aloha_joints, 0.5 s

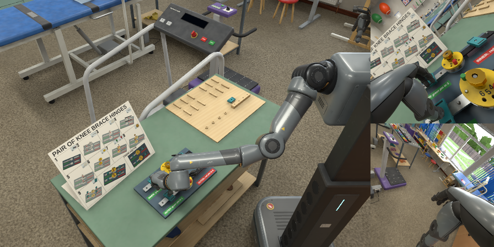R joints 86 79 -53 120 -102 99 -102, 473 -161 473, -1 0 -100, 94 -34 0, 96, tips 17 -13 122, 29 106 123, 6 107 125, -18 107 121. L joints -42 29 73 59 83 -56 -60, -110 767 61, 4 7 -100, -70 -71 -8, 63, tips 17 -7 123, 27 -86 125, 6 -86 125, -13 -40 67. Torso joints 769. Base. Camera -823 680 1142, 72 -1 -70, -1 -100 0
[-0.729, 0.514, 1.267, 1.025, 1.447, -0.982, -1.045, 0.65, 0.017, -0.007, 0.123, 0.027, -0.086, 0.125, 0.006, -0.086, 0.125, -0.013, -0.040, 0.067, 1.504, 1.375, -0.921, 2.099, -1.787, 1.733, -1.785, 1.00, 0.017, -0.013, 0.122, 0.029, 0.106, 0.123, 0.006, 0.107, 0.125, -0.018, 0.107, 0.121, 0.769, 0.000, 0.000, 0.000]

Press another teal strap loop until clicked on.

[-0.748, 0.460, 1.293, 1.106, 1.469, -0.989, -1.039, 0.62, 0.018, -0.009, 0.124, 0.027, -0.086, 0.125, 0.006, -0.086, 0.125, -0.013, -0.040, 0.066, 1.504, 1.377, -0.919, 2.096, -1.785, 1.733, -1.789, 1.00, 0.017, -0.013, 0.122, 0.029, 0.106, 0.124, 0.006, 0.107, 0.125, -0.018, 0.107, 0.121, 0.768, 0.000, 0.000, 0.000]
